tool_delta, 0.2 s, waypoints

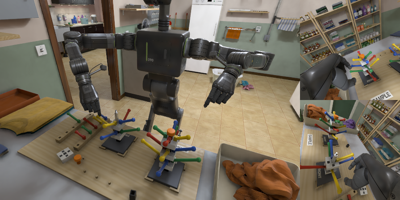R -234 438 634, 14 99 5, 40 -1 -92, 16, tips 15 25 124, 15 68 126, 6 43 74, -10 40 66, -21 39 59. L 235 332 553, -41 91 -8, 40 26 88, 18, tips 15 -24 124, 16 -70 125, 6 -44 74, -10 -40 66, -22 -39 60. Base. Camera 644, 1 50 86, 100 -2 0

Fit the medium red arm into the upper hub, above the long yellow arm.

R468445521491502562501t500500500i500500500m500500500r500500500l500500500 L500500500500500500499t500500500i500500500m500500500r500500500l501500499 B499499500
